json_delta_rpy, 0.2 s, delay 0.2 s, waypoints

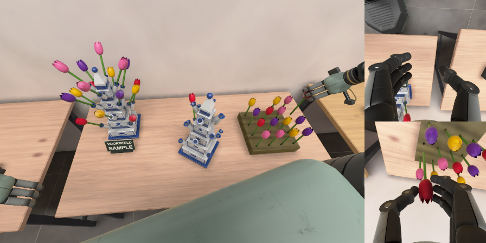R 420 -753 296, 41 5 -91, -10 100 1, 27, tips 0 -22 145, 23 19 146, 0 23 147, -23 19 146. L 367 422 276, 0 1 -100, 29 96 1, 55, tips 0 38 145, 23 -36 147, 0 -36 147, -23 -36 147. Base. Head -19 55. Camera 121 -25 824, 54 -18 -82, -32 -95 0

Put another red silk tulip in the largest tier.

{"right": {"position": {"x": 2.6, "y": 40.8, "z": 81.2}, "rotation": {"roll": 0.2, "pitch": 0.3, "yaw": 0.1}, "grip": 0.09, "thumb": {"thumb_x": 0.0, "thumb_y": 3.1, "thumb_z": -1.2}, "index": {"index_x": 0.0, "index_y": 0.3, "index_z": 0.1}, "middle": {"middle_x": 0.0, "middle_y": -7.4, "middle_z": -2.1}, "ring": {"ring_x": 0.0, "ring_y": -0.5, "ring_z": 0.0}}, "left": {"position": {"x": 0.0, "y": -0.2, "z": 0.1}, "rotation": {"roll": -0.1, "pitch": 0.0, "yaw": 0.0}, "grip": 0.45, "thumb": {"thumb_x": 0.0, "thumb_y": 0.1, "thumb_z": 0.0}, "index": {"index_x": 0.0, "index_y": 0.3, "index_z": 0.0}, "middle": {"middle_x": 0.0, "middle_y": -0.3, "middle_z": 0.0}, "ring": {"ring_x": 0.0, "ring_y": -0.1, "ring_z": 0.0}}, "base": {"forward": -0.1, "left": 0.2, "turn_left": 0.0}, "head": {"pan": 0.4, "tilt": 0.0}}
